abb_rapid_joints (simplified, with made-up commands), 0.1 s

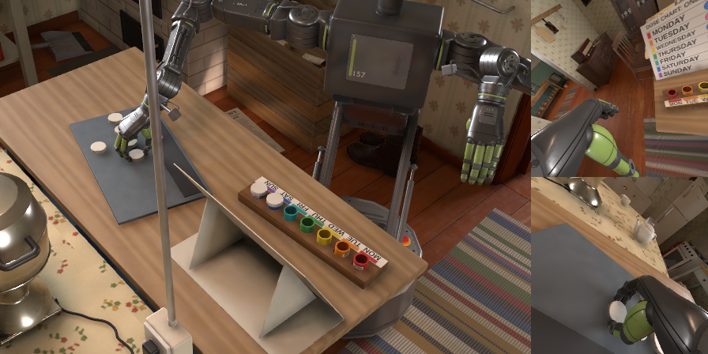R joints 79 99 -99 104 50 -53 70, 359 -605 24, -2 -1 -100, 68 -73 -1, 34, tips 16 23 124, 24 71 125, 6 74 125, -10 40 59, -21 40 53. L joints 93 61 -59 120 77 -98 53, 436 246 285, 0 0 -100, -100 0 0, 96, tips 15 12 123, 21 -106 124, 4 -106 125, -13 -107 122, -28 -104 102. Torso joints 338. Base. Camera 1689 77 1262, -72 -17 -67, -26 96 4
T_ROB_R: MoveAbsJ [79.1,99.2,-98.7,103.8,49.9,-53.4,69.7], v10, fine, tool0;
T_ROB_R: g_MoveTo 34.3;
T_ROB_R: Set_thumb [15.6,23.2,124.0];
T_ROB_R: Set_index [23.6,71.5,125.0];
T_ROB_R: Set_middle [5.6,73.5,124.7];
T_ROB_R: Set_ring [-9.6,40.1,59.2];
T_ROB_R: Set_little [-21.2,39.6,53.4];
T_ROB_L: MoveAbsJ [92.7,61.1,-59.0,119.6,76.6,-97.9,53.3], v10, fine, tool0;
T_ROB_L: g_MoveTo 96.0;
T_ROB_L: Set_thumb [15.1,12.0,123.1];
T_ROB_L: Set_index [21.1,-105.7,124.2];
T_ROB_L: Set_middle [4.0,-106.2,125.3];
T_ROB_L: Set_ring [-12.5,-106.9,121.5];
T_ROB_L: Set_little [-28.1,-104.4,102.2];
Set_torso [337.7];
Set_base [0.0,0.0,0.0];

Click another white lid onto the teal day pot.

T_ROB_R: MoveAbsJ [79.1,99.2,-98.7,103.6,50.0,-53.4,69.6], v10, fine, tool0;
T_ROB_R: g_MoveTo 19.3;
T_ROB_R: Set_thumb [16.6,45.2,117.0];
T_ROB_R: Set_index [22.6,62.5,123.0];
T_ROB_R: Set_middle [5.6,60.5,120.7];
T_ROB_R: Set_ring [-9.6,41.1,57.1];
T_ROB_R: Set_little [-21.2,40.6,51.4];
